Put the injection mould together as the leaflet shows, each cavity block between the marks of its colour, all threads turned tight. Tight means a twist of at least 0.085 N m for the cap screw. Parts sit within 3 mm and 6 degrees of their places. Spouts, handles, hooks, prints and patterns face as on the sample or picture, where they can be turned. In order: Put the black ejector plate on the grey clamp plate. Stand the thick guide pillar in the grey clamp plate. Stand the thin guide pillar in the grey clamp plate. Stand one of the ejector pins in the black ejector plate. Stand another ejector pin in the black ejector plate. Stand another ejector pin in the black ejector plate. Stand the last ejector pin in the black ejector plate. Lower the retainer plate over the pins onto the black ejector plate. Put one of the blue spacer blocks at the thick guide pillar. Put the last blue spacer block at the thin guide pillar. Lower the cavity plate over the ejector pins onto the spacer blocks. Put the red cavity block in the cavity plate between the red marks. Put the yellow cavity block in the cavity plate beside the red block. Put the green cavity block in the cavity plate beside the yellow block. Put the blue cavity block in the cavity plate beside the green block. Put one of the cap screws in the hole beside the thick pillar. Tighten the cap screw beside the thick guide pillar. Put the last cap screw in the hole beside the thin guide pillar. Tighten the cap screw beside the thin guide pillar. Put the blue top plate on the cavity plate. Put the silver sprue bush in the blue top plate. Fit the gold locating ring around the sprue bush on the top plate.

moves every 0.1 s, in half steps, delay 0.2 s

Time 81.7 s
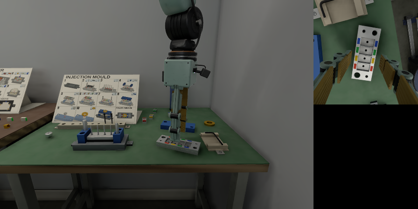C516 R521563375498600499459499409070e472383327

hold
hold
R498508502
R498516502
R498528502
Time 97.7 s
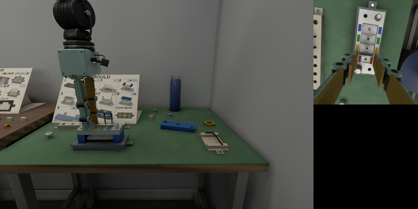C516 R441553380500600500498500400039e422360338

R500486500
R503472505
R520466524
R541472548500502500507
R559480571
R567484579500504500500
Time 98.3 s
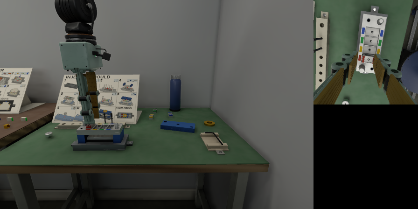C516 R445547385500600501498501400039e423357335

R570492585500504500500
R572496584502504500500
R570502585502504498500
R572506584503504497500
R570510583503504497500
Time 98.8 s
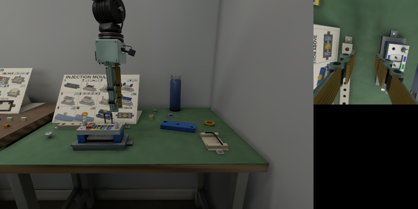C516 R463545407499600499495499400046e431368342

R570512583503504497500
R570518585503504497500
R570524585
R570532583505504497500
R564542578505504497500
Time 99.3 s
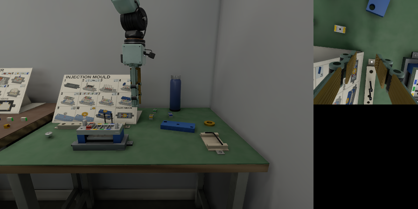C516 R480547427499600498492498400046e439381350

R558556569505504497500
R547566557505504495500
R528558535
R512542516505502497500
R503522503
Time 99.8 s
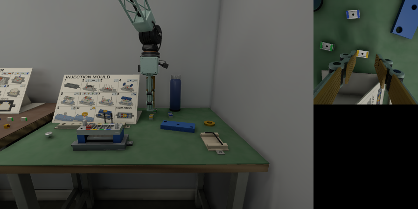C516 R495560444499600498488498401046e448405361

hold
hold
hold
R498514500
R498524500500502500500
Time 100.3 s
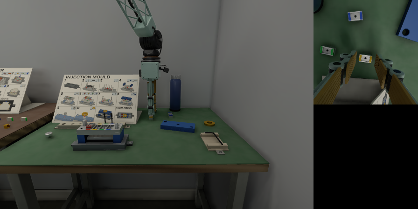C516 R495564445500600500488500401046e449409363

R498528500
R500520502
R500510502
R500504500
hold
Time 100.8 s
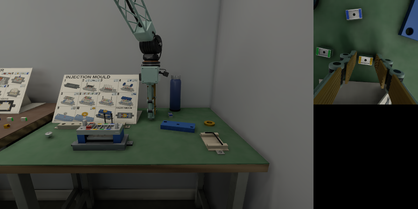C516 R495569446500600500487500401046e450413364

R500500500500500500483
hold
R500500500
hold
hold
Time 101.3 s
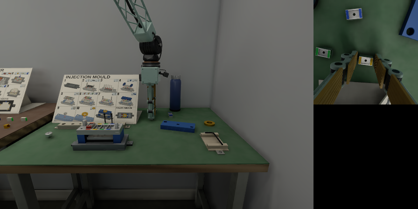C516 R495569446500600500487500401033e450413364

hold
R500500500500500500495
hold
hold
R500486500
R497468497500498500500
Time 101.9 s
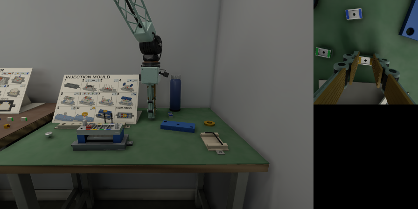C516 R495569446500600500487500401033e450413364

R491440488500496500500
R482424475
R467422454498498500500
R456434438496496501500
R447450428496496501500
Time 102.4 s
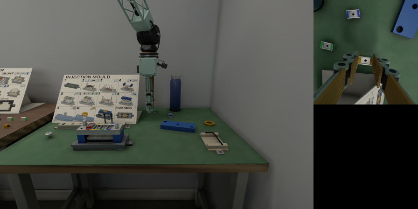C516 R491555440501600501489501401033e446397358

R442462421497496503500
R441472417
R440478415495496503500
R438486415495496503500
R438492415495496503500
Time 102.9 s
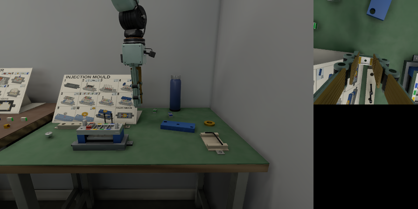C516 R476545420501600502492502400033e437375346

R440498413
R440500413495496503500
R438502413
R438506415497496503500
R441508419
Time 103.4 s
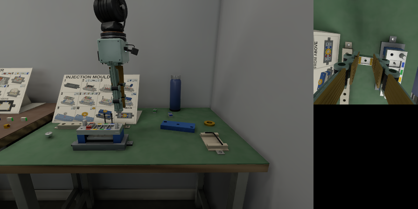C516 R462544399501600502496502400033e431364338

R447508426497496503500
R459508444
R474506465
R488502484
R497500495496500501500
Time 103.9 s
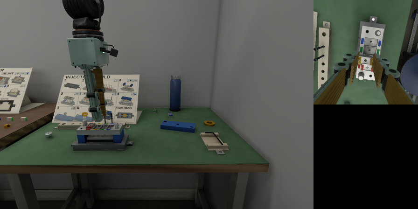C516 R448546381501600502498502400033e425356332

hold
hold
R500510502
R500520502
R500524502
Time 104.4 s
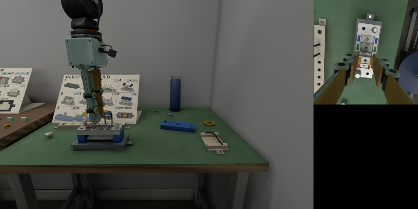C516 R447546379500600500498500400033e424356333

R500516500
R500514500
R500514498
R500516500
R500514500
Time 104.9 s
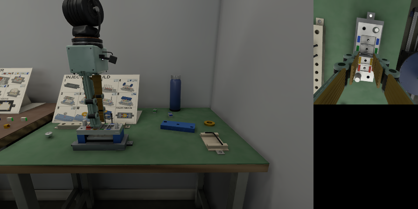C516 R447552380500600500498500400033e426360336

R500510500
hold
hold
R500504500500500500510
R500502500500500500506
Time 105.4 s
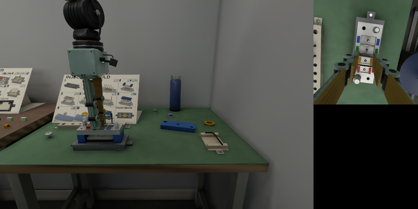C516 R447553380500600500498500400033e427361337

hold
hold
hold
hold
hold
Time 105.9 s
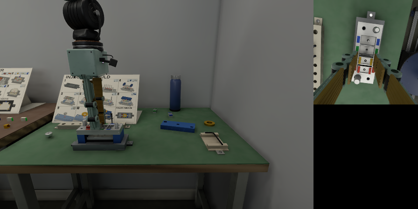C516 R447553380500600500498500400039e427361337

hold
R502498500
R502486500
R505472505
R525462519
R549464538500502502506
R570472556500504502500
R578480567500506502500
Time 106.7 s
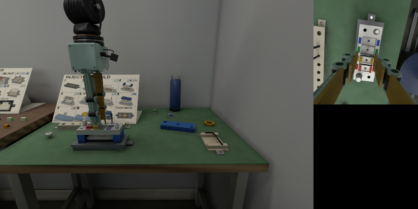C516 R451547382500600500498500400039e428358334

R580488573500506502500
R580494576500506502500
R575498580502506500500
R572502584502506500500
R567502588504504499500
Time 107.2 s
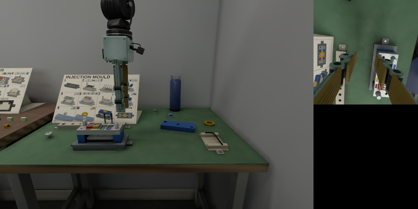C516 R471543401497600499493499400046e438368338

R562506593504504499500
R556510594504506499500
R550514597504506499500
R545518601506506499500
R539520602506506499500
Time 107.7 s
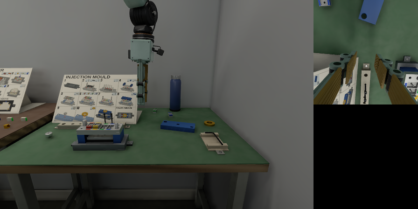C516 R488544424494600498488498401046e447386349

R533524603506506499500
R528528607506506499500
R523536605506506499500
R521542602506506499500
R516556591506506499500
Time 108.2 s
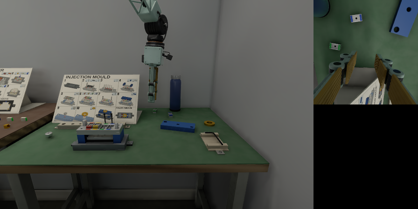C516 R497549451493600499483498401046e451413363

R511562577506504499500
R505556552506504499500
R502544528
R500524510506502499500
hold
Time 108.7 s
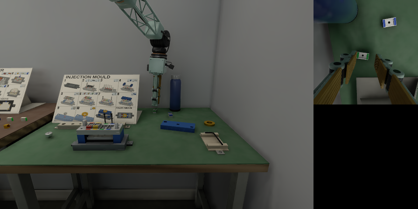C516 R501561469492600499479497402046e453439372

hold
hold
R500512500
R500524498500498500500
R498528500
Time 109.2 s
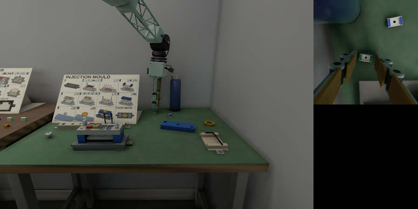C516 R501564471493600501478500402046e453441372

R498522500
R500510500
hold
hold
R500500500500500500484
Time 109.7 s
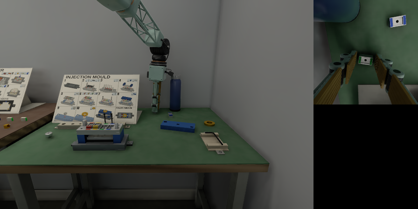C516 R500569470492600501479499402046e453444372

hold
hold
hold
hold
hold
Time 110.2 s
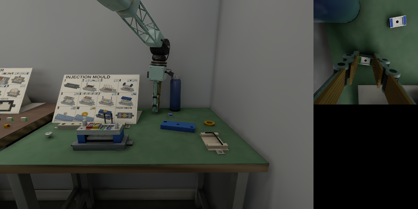C516 R501569470492600501479500402034e453444372

R500500500500500500495
hold
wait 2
R498484500500498500500
R497466495
R489436480500496500500
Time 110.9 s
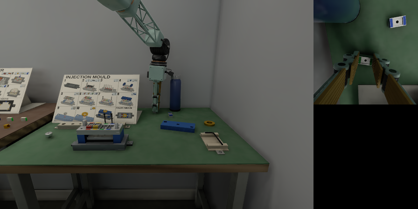C516 R500568470493600501480500402033e453443372

R481420461500494500500
R471420441
R464436430498496502500
R458454419497494503500
R453458410495494503500
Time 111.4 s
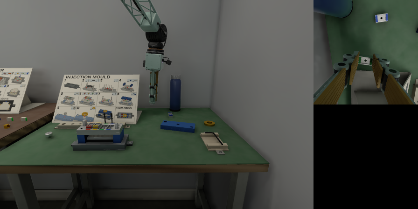C516 R495551459494600503483502401033e449413364

R450466403495494503500
R449472401
R449480401495496503500
R449486399495494503500
R449490399494494501500
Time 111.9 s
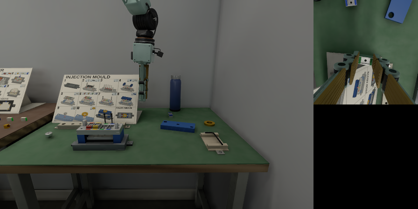C516 R482543434493600504488503401033e443384351

R447492399494494501500
R447496399493494504500
R449500399493494504500
R449504399495494503500
R447506399
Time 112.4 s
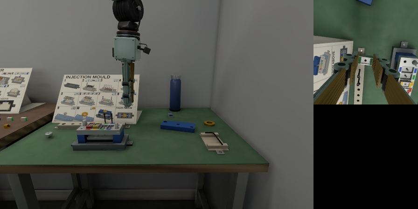C516 R469541410494600503492502400033e437370341

R449510401495496503500
R453512406495494503500
R463516426
R475516452497496503500
R489512476
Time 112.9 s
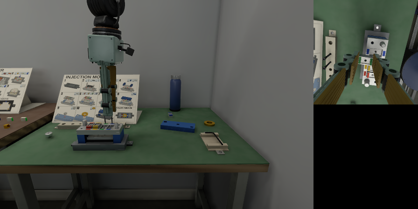C516 R455544383493600502497502400033e432357330

hold
R500502500
R500502502498500500500
hold
hold
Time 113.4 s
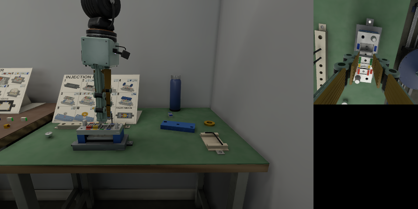C516 R454546380492600500498500400033e433358331

R500506500
R500516500
R500522500500500498500
R500518500
R500514500
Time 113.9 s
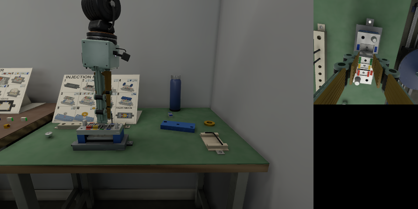C516 R454549380492600500498500400033e433360332

R500514500
R500516500
R500516500
R500512500
R500500500
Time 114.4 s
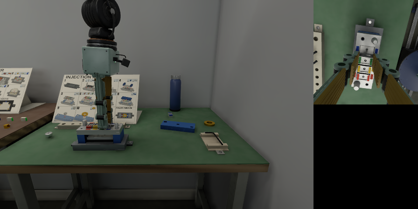C516 R454553380493600500498500400033e434362334

hold
hold
hold
hold
R500500500500500500510
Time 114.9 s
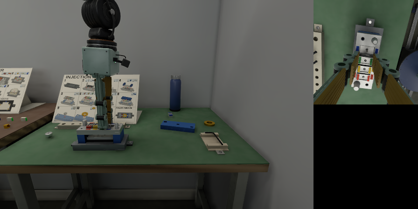C516 R454553380493600500498500400033e434362335

R500502500500500500506
hold
hold
hold
hold
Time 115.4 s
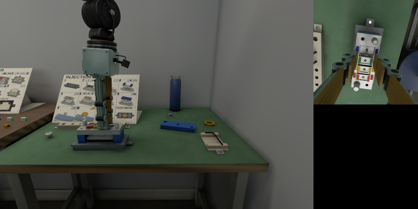C516 R454553380493600500498500400040e434362335

R500486502
R505470505
R524458523
R545458547500498500506
R562468566500496498500
R570482577
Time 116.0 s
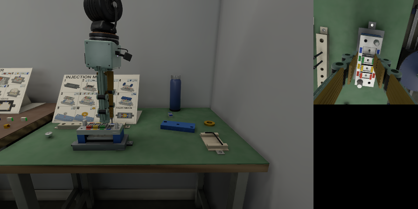C516 R459545385493600500499500400040e434360332

R573496582502496498500
R575504582502496498500
R573508582503496495500
R575512582503496495500
R575516580503496495500
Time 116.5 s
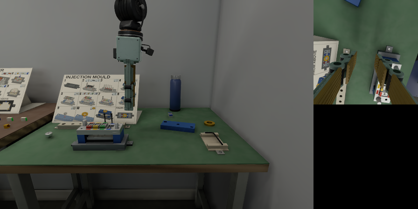C516 R476543403493600498502499400046e440368337

R575518582503496495500
R573522580505496495500
R573524580505496495500
R573526580505496493500
R573530580
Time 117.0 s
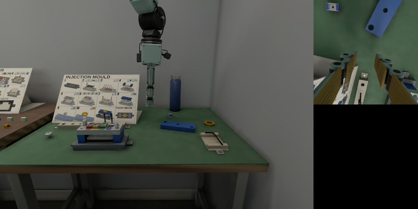C516 R495547424495600498506498400046e449386348

R571536579505496495500
R570540577505496495500
R565548572505496493500
R559552563
R541548544507496494500
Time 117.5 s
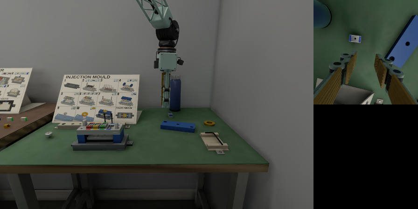C516 R515556446497600497509497400045e460418360

R522538524
R508518508
hold
R500500500
hold
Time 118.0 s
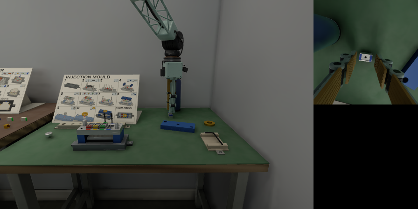C516 R521564452499600499511499401046e463430363

R500504500
R502514500500502498500
R502524502
R502526502500502500500
R502520500
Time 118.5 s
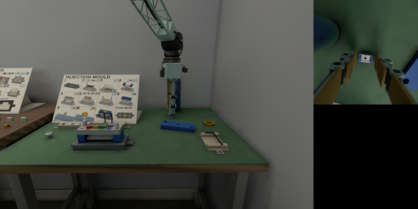C516 R521566452500600500510500401046e462430363

hold
hold
R500500500
R500500500500500500484
hold
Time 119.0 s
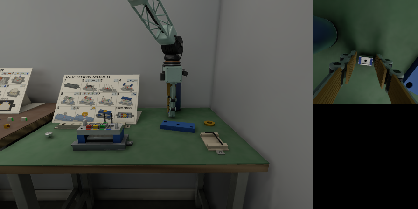C516 R521569452500600500510500400046e463433364

hold
hold
hold
R500500500500500500495
hold
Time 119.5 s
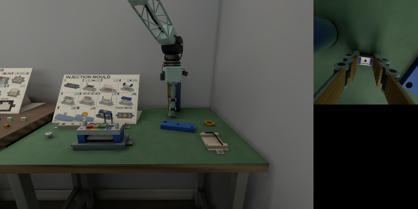C516 R521569452500600500510500400033e463433364

hold
R500484500
R497466497
R487436487500502500500
R476418473500504500500
R459412454498504500500
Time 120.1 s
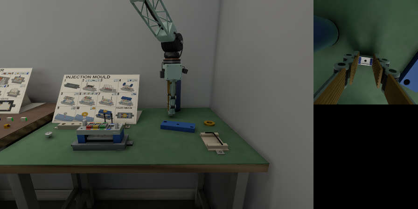C516 R521563451500600500509500400033e462426362

R447422438
R439438427497502503500
R436448422495504503500
R431458421495504503500
R429466419
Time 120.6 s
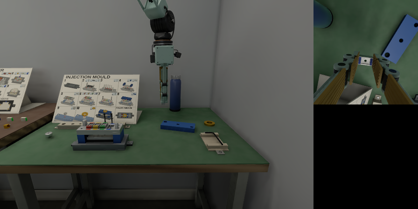C516 R507544435502600502506502400033e453393351

R428472417495502503500
R428478417495504505500
R428482416
R428486414495502503500
R426494414495504503500
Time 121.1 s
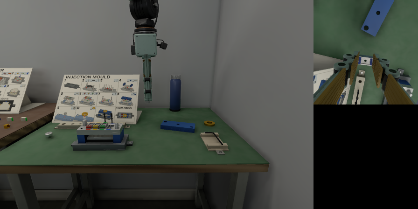C516 R490538415502600502503502400033e444374341

R426500414
R428506414495502503500
R428514416497504503500
R431526421
R440536431497502503500
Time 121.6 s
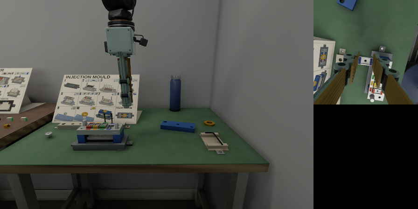C516 R469538390502600502500502400033e433357330

R461538453495502503500
R481536478
R494522493
R500508498
hold
